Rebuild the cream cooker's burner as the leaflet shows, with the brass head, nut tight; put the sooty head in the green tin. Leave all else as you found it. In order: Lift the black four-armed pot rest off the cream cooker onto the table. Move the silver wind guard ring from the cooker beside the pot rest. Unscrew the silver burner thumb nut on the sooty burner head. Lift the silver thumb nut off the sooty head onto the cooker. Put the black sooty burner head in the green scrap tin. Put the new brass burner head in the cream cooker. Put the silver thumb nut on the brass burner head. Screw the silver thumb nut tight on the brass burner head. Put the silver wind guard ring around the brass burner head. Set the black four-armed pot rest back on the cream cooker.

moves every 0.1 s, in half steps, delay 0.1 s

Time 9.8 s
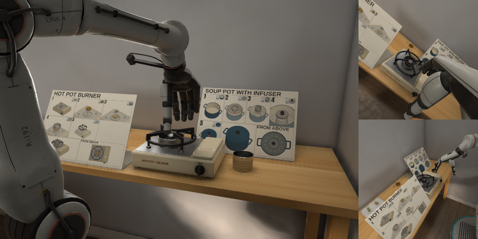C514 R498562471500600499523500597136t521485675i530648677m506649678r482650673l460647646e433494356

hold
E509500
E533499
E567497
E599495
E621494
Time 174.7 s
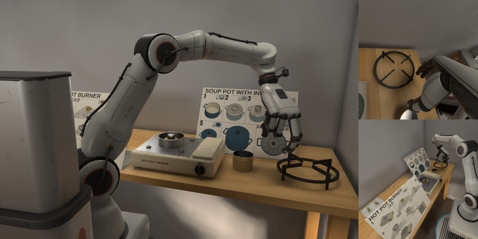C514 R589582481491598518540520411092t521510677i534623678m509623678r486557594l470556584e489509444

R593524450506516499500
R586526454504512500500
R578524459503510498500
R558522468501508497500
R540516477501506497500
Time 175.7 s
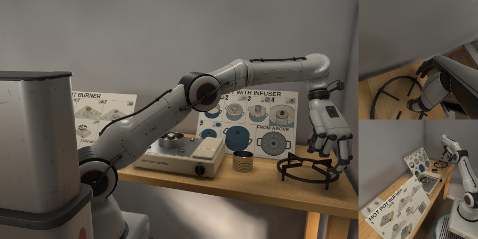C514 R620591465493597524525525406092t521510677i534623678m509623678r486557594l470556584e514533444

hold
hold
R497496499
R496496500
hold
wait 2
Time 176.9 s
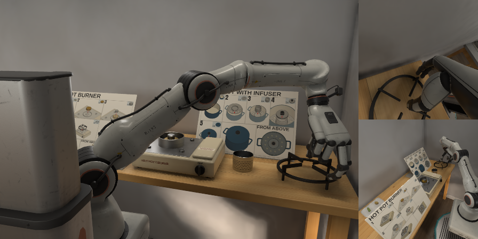C514 R620597465493597524526525407092t521510677i534623678m509623678r486557594l470556584e514532444

R499534498t500510500i500490500m500488500
R497520499i500489500m500488500
Rt500509500i500495500m500499500
Rt501500500i500500499m500499500
R498500501t501505499i500498499m500497499r500500498l500500498
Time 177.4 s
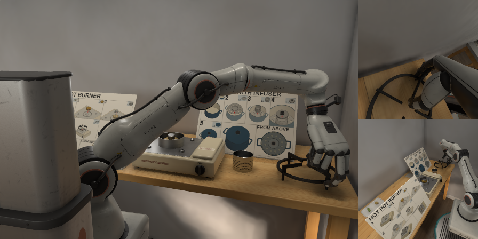C514 R620604465493597524526525407076t521517677i534614679m508614678r486557594l470556584e514531443

Rt501509499i499495500m500493499r500500496l501500496
Rt500511499i499494500r500500496l501501496
R497496499t500513499i499493500m500491499r500500496l501501496
R494486501500496500500r500500496l501501496
R486470508502494499500r500501496
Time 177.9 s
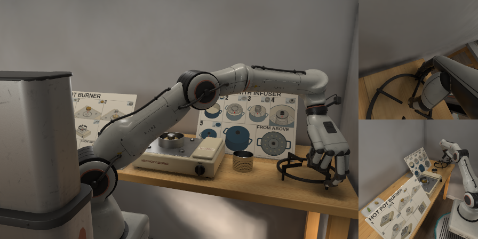C514 R620604465493597523526524406074t521517677i534613678m508612678r486557588l470557579e514531444

R467448522502484499500r500501496l500501497
R446434534502474499500r500501496l500501497
R430430543502466499500
R423434547500464500500r499501496l500501497
R420438549500462500500
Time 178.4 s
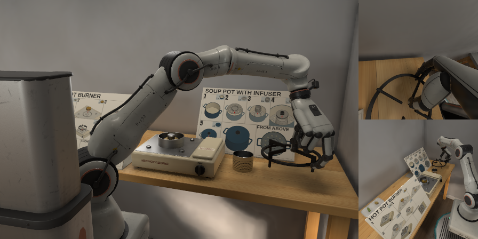C514 R607590474489597521546524415074t521517677i534613678m508612678r486558583l470558574e502519443

R416444550501460502500
R409452551502458503500r500502499l500501499
R405462551501458502500
R401472549503456501500
R399478546504456502500
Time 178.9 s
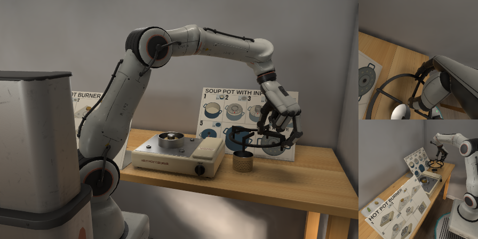C514 R583578488482597514575523438074t521517677i534613678m508612678r486560580l469560572e481504440

R400480543502456503500
R398482544501456502500
R398480544501456502500
R398476544502456503500
R398476544502456503500
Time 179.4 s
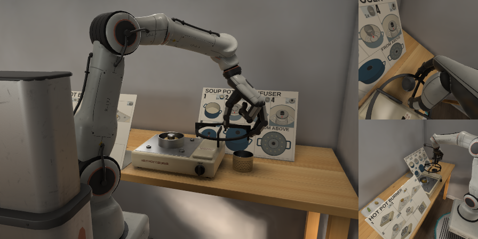C514 R556574500478597505594522475074t521517677i534613678m508612678r486560580l469560572e462496432

R399482546502456503500
R398492548502456503500
R400500552502458503500
R403510555500460504500
R407520555500462504500
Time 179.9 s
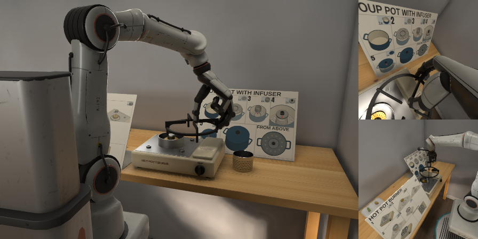C514 R528572514478597496596522515074t521517677i534613678m508612678r486560580l469560572e450493424

R417526552502464503500
R427526545503470505500
R448524533503480505500
R468522521502488503500
R488512507
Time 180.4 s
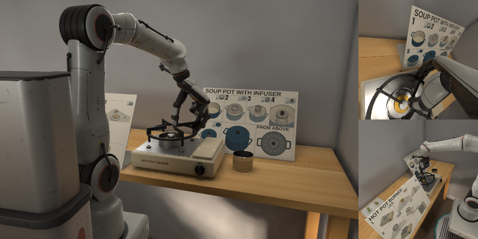C514 R509580525479597490588523541074t521517677i534613678m508612678r486560580l469560572e448493423

hold
hold
hold
R500496500499500503500
hold
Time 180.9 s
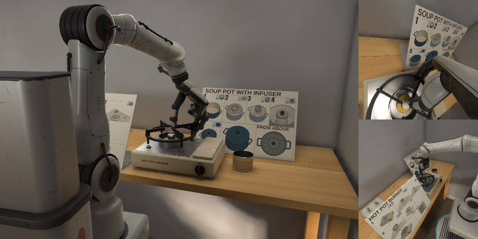C514 R509581526479597490588523542074t521517677i534613678m508612678r486560580l469560572e448493423

R499498498499500503500
hold
R501498497
R503500498497498502500
R504504500496498500500
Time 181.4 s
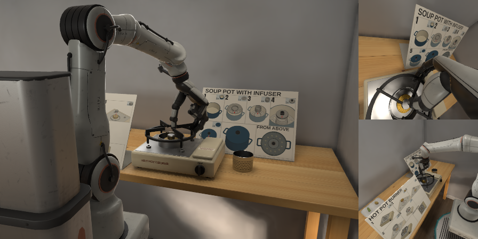C514 R509581526478597490587524542074t521517677i534613678m508612678r486560580l469560572e448493424

R503508501
R499508498498500501500
R499506498
R499506498t499513499i500494499m500492498r499501499
R499506498
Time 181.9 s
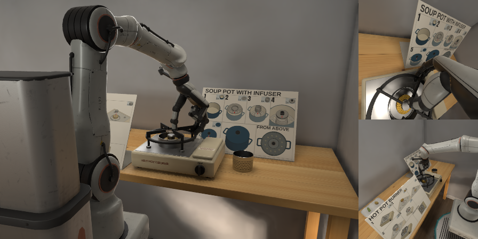C514 R509584526479597488587525542074t521517677i534613678m508612678r486560580l469560572e449493425

R501506497
R502502499
R500502500
R499500498
R499500498
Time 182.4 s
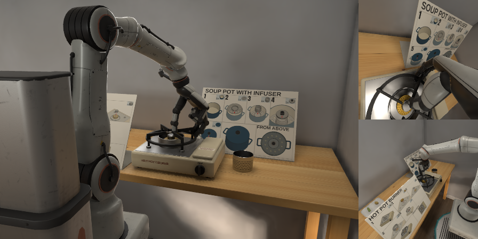C514 R509586526478597488587525542074t521517677i534612678m508612678r485561579l469560572e449493426

R501500497
R499502498
R499502498
R499496498
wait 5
R501498497500500500500t500507500i500497500m500496499
Rt500501500i500499500m500499500
R499496498t500499500i500501500m500501500
Rt500499500i500502500m500502500
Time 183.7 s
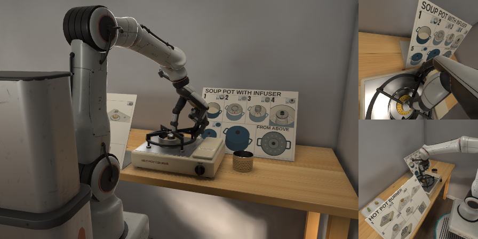C514 R509586526479597488587524542075t521516677i534613678m508613678r485561579l469560572e449493426

R499494498t500498500i500502500m500502500
R499490498t500499500i500501500m500500499
R500478500t500495500i500506500m500506500r500499502l500499502
R502468499t500490500i500511500m500512500l501496504
R501458497t500486500i500516500m500517500r500497508l500498506
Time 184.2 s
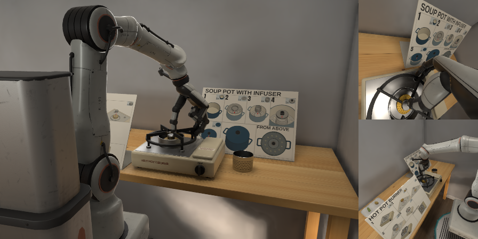C514 R509583526479597488587525542082t521513677i534616678m508616678r485561580l468560572e449493425

R499454498t500491500m500511500r500498506l501498508
R499448498501500497500l501499506
R495442491502500496500i499501500r500500503l501499505
R485430474509500488500r500500503
R474422455513500478500r500500503l501500502
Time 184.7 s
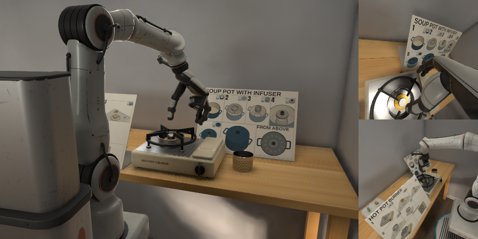C514 R509570525480597489588523542110t521501677i534632678m509632678r486558588l469556582e447493422

R465432441514500476500r500500503l501500502
R463454438511500480500r500500503l501500501
R472474449506500487500
R481484465503500494500r500499502
R491494484
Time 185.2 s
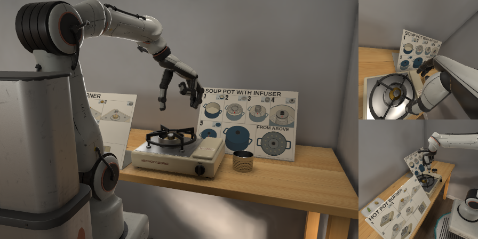C514 R502555512499600501590500543110t521501677i533632678m509632678r486558593l470556585e437495397

R497500495r500500501
hold
hold
hold
hold
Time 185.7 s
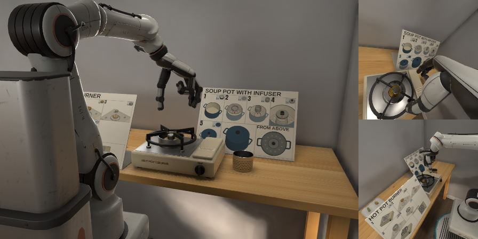C514 R500555510500600501590500543110t521501677i533632678m509632678r486557594l470556585e436496394

hold
R502500499
hold
hold
hold
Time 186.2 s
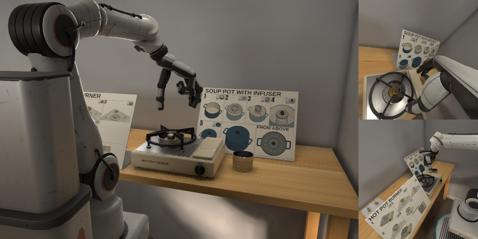C514 R501555510500600500590500543110t521501677i533632678m509632678r486557594l470556585e436496395

hold
hold
hold
hold
hold
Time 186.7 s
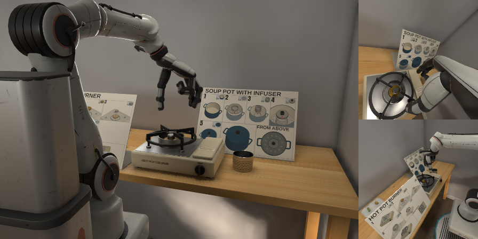C514 R501555510500600500590500543110t521501677i533632678m509632678r486557594l470556585e436496395

done
